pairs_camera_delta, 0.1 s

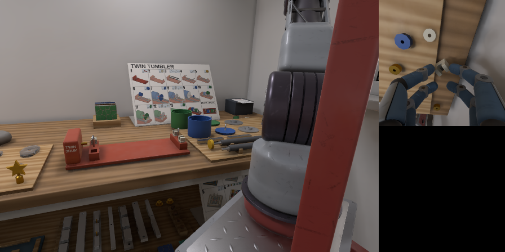R 444 -47 1017, 5 99 17, 85 -12 51, 25, tips 18 -20 147, 18 21 147, -18 16 145, -18 -16 145. Base. Camera 290, 3 -96 -28

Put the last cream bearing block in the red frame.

position x=-38 y=-16 z=-28 rotation rx=+0.0 ry=-2.4 rz=-0.7 grip=-15 thumb thumb_x=+0 thumb_y=+4 thumb_z=-2 index index_x=+0 index_y=-7 index_z=-2 middle middle_x=+0 middle_y=+0 middle_z=+0 ring ring_x=+0 ring_y=+0 ring_z=+0 | base forward=+0 left=+0 turn_left=+0.0
